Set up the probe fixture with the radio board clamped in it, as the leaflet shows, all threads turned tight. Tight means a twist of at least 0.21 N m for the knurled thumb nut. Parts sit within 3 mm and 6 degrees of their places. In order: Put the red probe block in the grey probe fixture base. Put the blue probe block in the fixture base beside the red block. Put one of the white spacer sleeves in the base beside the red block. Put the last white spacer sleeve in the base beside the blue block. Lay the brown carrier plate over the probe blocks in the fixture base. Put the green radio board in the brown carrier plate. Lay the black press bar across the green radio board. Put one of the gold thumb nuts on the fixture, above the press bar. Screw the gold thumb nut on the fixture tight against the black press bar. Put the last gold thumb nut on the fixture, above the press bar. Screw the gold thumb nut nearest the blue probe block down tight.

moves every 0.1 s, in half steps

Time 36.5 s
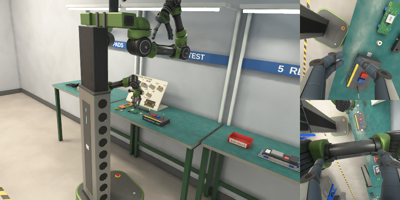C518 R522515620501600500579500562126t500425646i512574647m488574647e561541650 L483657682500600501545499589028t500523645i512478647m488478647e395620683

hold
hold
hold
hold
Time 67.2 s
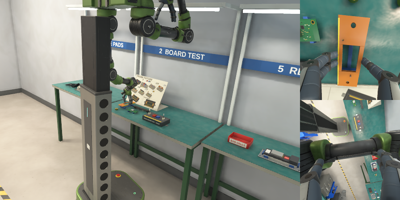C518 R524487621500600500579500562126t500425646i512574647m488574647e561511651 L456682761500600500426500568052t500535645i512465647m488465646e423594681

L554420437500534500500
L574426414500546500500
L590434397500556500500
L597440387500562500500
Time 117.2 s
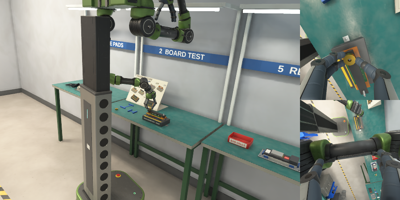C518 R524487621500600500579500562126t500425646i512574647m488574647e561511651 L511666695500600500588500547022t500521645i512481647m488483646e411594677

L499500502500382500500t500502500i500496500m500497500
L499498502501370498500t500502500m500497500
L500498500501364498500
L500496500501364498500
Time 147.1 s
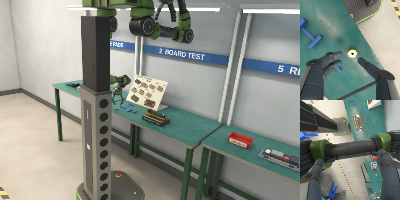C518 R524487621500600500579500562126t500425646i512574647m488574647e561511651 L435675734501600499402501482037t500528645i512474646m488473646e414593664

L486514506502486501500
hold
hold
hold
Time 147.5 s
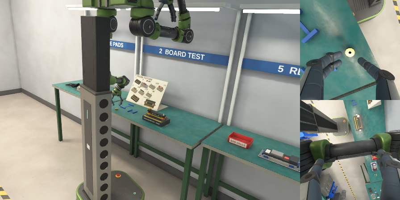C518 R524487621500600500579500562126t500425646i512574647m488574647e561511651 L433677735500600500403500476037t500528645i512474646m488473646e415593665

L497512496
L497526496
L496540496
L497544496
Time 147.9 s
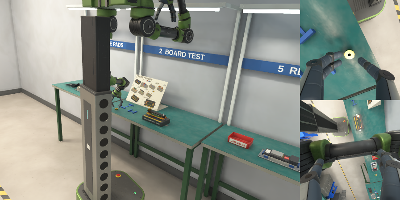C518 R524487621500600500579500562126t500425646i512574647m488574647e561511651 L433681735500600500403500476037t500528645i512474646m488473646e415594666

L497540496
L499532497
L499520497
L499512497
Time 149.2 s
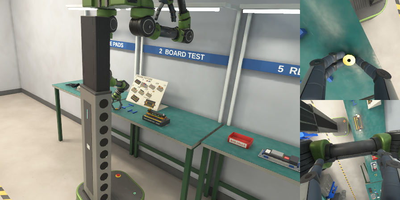C518 R524487621500600500579500562126t500425646i512574647m488574647e561511651 L433687735500600500403500476023t500520645i512480646m488480646e416594668

Lt500492497i500507498
Lt500491497i500509497m500507498
Lm500507498
hold
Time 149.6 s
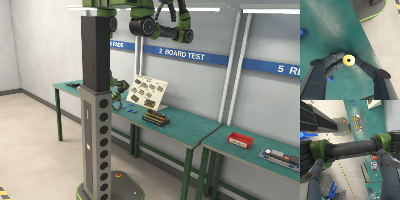C518 R524487621500600500579500562126t500425646i512574647m488574647e561511651 L433687735500600500403500476021t500519644i512480646m488481646e416594668

Lt500494498i500508498m500506498
Lt500495499i500506499m500505499
hold
L501484498i500506498
L501460498500502500500m500504499
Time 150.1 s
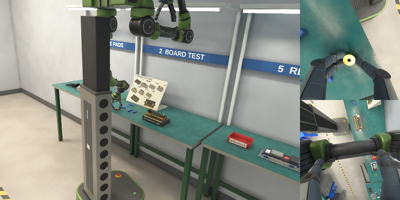C518 R524487621500600500579500562126t500425646i512574647m488574647e561511651 L433687735500600500403500476021t500520645i512481647m488482646e416594668

L511436492500508500500
L525422481500518500500
L555424465500536500500t500493497i500506498m500505498
L585434446498554499500t500492497i500507498m500506498
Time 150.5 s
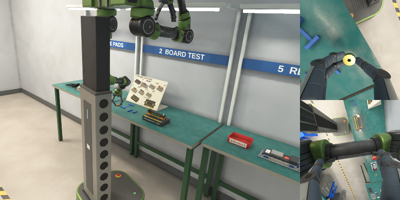C518 R524487621500600500579500562126t500425646i512574647m488574647e561511651 L436677733500600500402500483021t500520645i512481646m488482646e413593664

L613446431498568499500t500491497i500508498m500507498
L626454422499574497500
L633458417500574496500
L637460414501572494500i500508497
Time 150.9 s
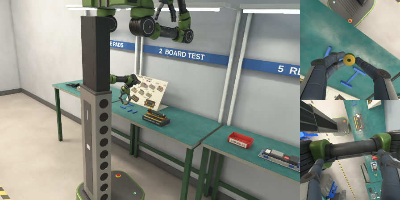C518 R524487621500600500579500562126t500425646i512574647m488574647e561511651 L457667720500600500403500526021t500519644i512481647m488482646e405592667

L637462414500566491500
L639462415499562493500
L639466415498556495500
L641470414497552496500
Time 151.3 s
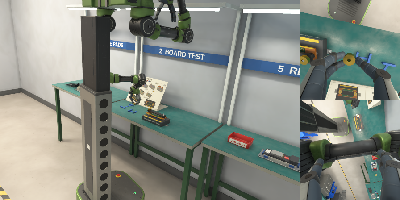C518 R524487621500600500579500562126t500425646i512574647m488574647e561511651 L480661707503600500419503559021t500519644i512481646m488482646e410594675

L642478412497548496500
L642484412497544496500
L642492412499538497500
L642494412499534497500
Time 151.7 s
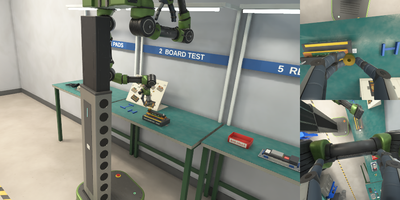C518 R525487621500600500579500562126t500425646i512574647m488574647e561511651 L505658692504600499438504578021t500519644i512481646m488482646e427594678

L641496414497528501500
L638498417498522504500
L625500424498516504500
L606504435499510502500
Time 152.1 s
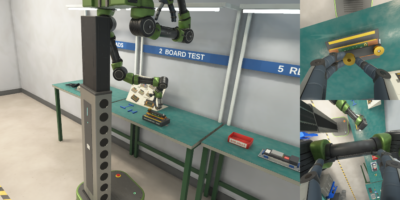C518 R525487621500600500579500562126t500425646i512574647m488574647e561511651 L528658678502600498450503586021t500519644i512481646m488482646e451590674

L579512450497506501500
L549524469498504499500
L524526483
hold
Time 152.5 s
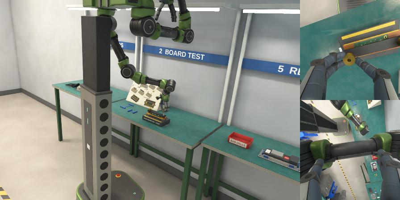C518 R525487621500600500579500562126t500425646i512574647m488574647e561511651 L539662671501600497452503588021t500519644i512481646m488482646e464584671

hold
Lt500495499i500506498m500504498
hold
hold
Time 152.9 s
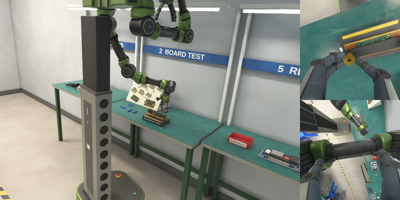C518 R524487621500600500579500562126t500425646i512574647m488574647e561511651 L540662671502600497452504588021t500520645i512481646m488482646e464583671

Li500505499m500504499
hold
L496500503
hold
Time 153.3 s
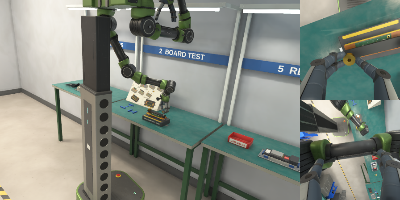C518 R525487621500600500579500562126t500425646i512574647m488574647e561511651 L540662671502600497452504588021t500520645i512481646m488482646e464584671

hold
hold
hold
L497500501502500501500
L497502501503500504500
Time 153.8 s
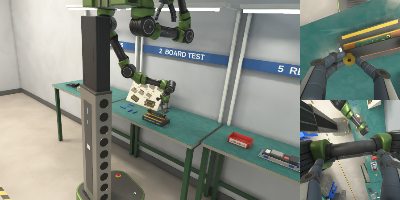C518 R525487621500600500579500562126t500425646i512574647m488574647e561511651 L540663672501600497452503588021t500520645i512481646m488482646e464584671

L499506502
L499508502
L497512501
L497512501
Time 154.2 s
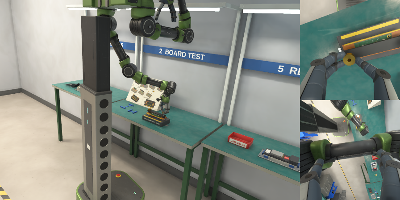C518 R525487621500600500579500562126t500425646i512574647m488574647e561511651 L540665672500600498452502588021t500520645i512481646m488482646e466583670

L496512500
L498510499
hold
hold
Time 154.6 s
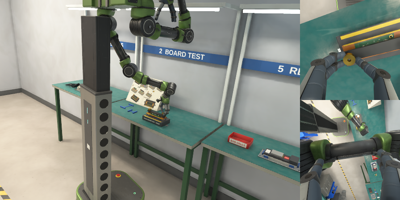C518 R525487621500600500579500562126t500425646i512574647m488574647e561511651 L540666672500600498452502588021t500520645i512481647m488482646e467582670

L496500500
Lt500493498i500507498
Lt500492497m500506498
L497500501500504500500t500493498m500505499
L497496501503514499500m500505498
L496496500504532500500
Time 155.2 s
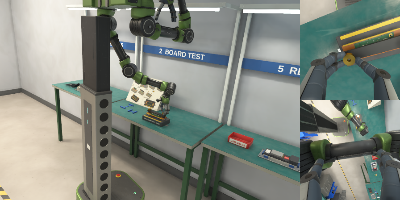C518 R525487621500600500579500562126t500425646i512574647m488574647e561511651 L540666672500600498456502590021t500520645i512481647m488482646e467582670

L496496500504554500500t500495499i500506498m500504499
L498496499503576499500t500496499i500505498m500503499
L498496499501600498500
L497496501501618498500t500495498i500506498m500504499
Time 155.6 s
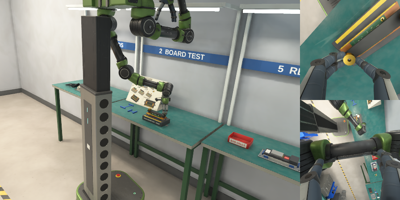C518 R525487621500600500579500562126t500425646i512574647m488574647e561511651 L540666672500600499492501600022t500520645i512481646m488482646e460586670

L497496501501628498500t500494498
L497496501501632498500
L497496501501634498500t500493498i500507498m500504499
L497498501501634498500
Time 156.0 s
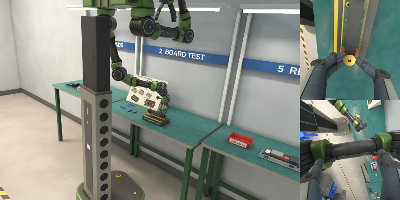C518 R525487621500600500579500562126t500425646i512574647m488574647e561511651 L540666671499600499569501572021t500520645i512481646m488482646e447591673

L497498501501628498500
L497498501502618496500t500494498i500505498m500503499
L497498501500556496500t500498499i500502499m500501499
L498496504500482496500t500501500i500499500m500499500
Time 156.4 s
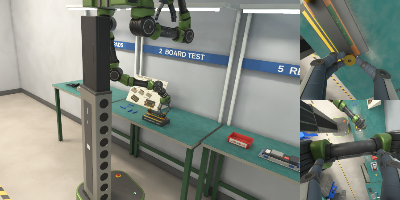C518 R525487621500600500579500562126t500425646i512574647m488574647e561511651 L540666671499600500596501526022t500521645i512481646m488482646e439593676

L498496504499418497500t500502500i500498500m500498500
L499498502500382500500t500502500i500496500m500497500
L499498502500366500500t500502500m500497500
L502496501503360499500
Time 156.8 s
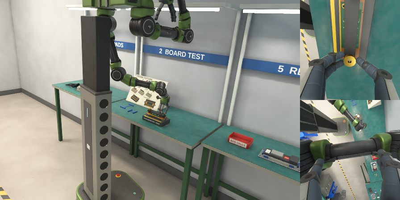C518 R524487621500600500579500562126t500425646i512574647m488574647e561511651 L540666672499600499560501580028t500524645i512478646m488479646e445591674

L500496500503358499500
L500496500503358499500i500499500m500499500
L498498499502358501500m500498500
L496498500502358501500t500501500
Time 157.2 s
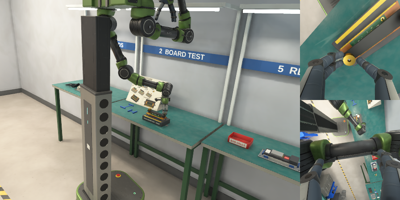C518 R525487621500600500579500562126t500425646i512574647m488574647e561511651 L540666671501600500482501598030t500524645i512477646m488477646e459586670

L496496500499358502500
L496496500499358502500
L497496501499358502500m500500501
L496496500499358502500
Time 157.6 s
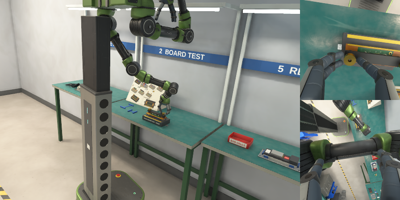C518 R525487621500600500579500562126t500425646i512574647m488574647e561511651 L540666671501600500415501553032t500525645i512477646m488476646e473578671

L496498500499360502500
L496498500499360502500
L497498501500360500500
L496498500500358500500
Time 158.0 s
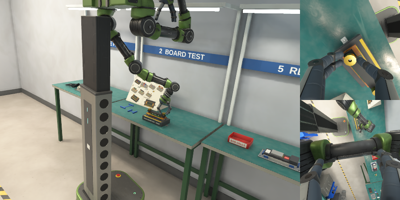C518 R525487621500600500579500562126t500425646i512574647m488574647e561511651 L540666671501600501403501474032t500525645i512477646m488476647e477576676

L496498500499358502500
L496496498497358501500
L496498498497358501500
L496498498498358499500
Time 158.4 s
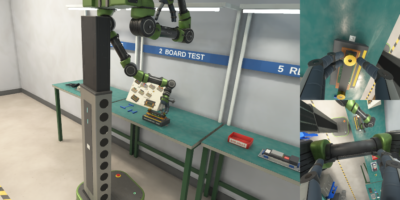C518 R525487621500600500579500562126t500425646i512574647m488574647e561511651 L540666671500600501454501411032t500525645i512477646m488476647e467582680

L498498499498358499500t500495500i500504501m500505500
L497498501498358499500
L498498499498400499500t500495500i500504500
L496498498498488499500t500496499i500503499m500504499
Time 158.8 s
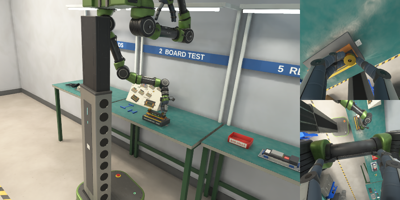C518 R524487621500600500579500562126t500425646i512574647m488574647e561511651 L540666671500600500523500403024t500521646i512480647m488481647e453589681

L497498501501570498500t500498500i500501500m500501500
L497498501501620498500t500498500i500501500
L497500501500638500500
L496498500499642502500
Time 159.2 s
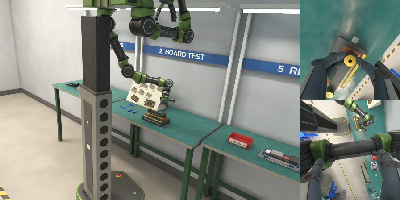C518 R525487621500600500579500562126t500425646i512574647m488574647e561511651 L540666671501600501460501408024t500522646i512481647m488481647e462585681

L494498499501642503500t500496499
L493498501501642503500
L493498501501642503500t500495499
L494496504501642503500
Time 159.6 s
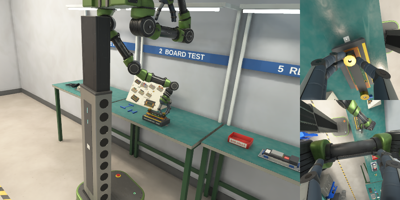C518 R525487621500600500579500562126t500425646i512574647m488574647e561511651 L540666671501600500406501467023t500521646i512481647m488481647e475578678

L496496504501644503500t500495499
L498496504502642501500m500501499
L498498504502642501500t500495498
L499498502502642501500
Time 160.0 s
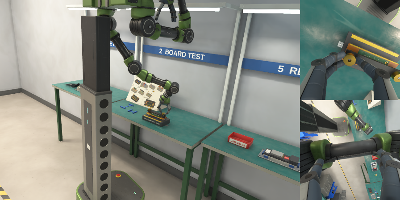C518 R525487621500600500579500562126t500425646i512574647m488574647e561511651 L540666671500600499412501547022t500520646i512481647m488480647e476577673

L499498502503642499500m500502499
L499496502503642499500
L497496501503642499500
L497496501503642499500
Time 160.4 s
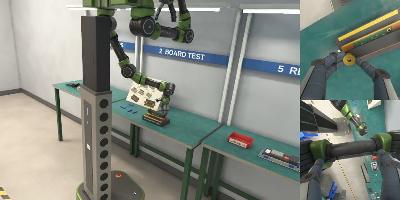C518 R525487621500600500579500562126t500425646i512574647m488574647e561511651 L540666672500600499476501597023t500520645i512480647m488480647e465583670

L498498499503642499500i500502499
L497498501501642498500m500503499
L498498499501642498500
L497498501501642498500
